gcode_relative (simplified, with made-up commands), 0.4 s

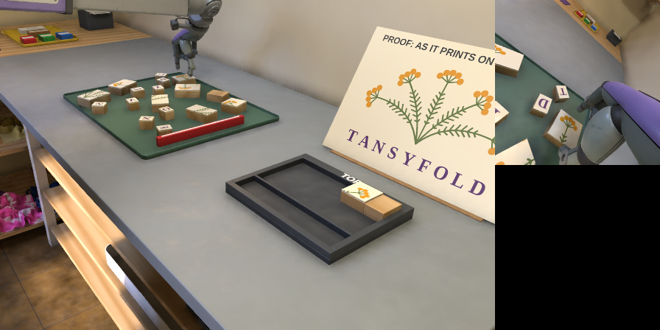R 785 318 56, 0 0 -100, 5 100 0, 36, tips 15 10 122, 15 86 123, 6 36 86, -9 31 78, -18 32 70. Base. Camera 99 -868 443, 55 70 -46, 79 -61 2

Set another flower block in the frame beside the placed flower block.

G91 G1 X0.5 Y3.8 Z-3.7 A0.2 B-0.1 C0.7 S35.8
